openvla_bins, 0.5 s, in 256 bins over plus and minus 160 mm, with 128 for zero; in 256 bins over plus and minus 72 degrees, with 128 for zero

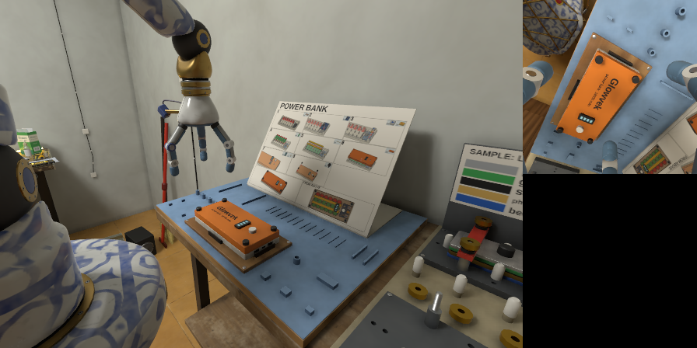R -133 -24 576, 1 94 33, 76 -23 62, 116, tips 0 -66 146, 57 33 146, -58 33 147. Base. Camera 1184, -1 -94 -33

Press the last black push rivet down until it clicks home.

done
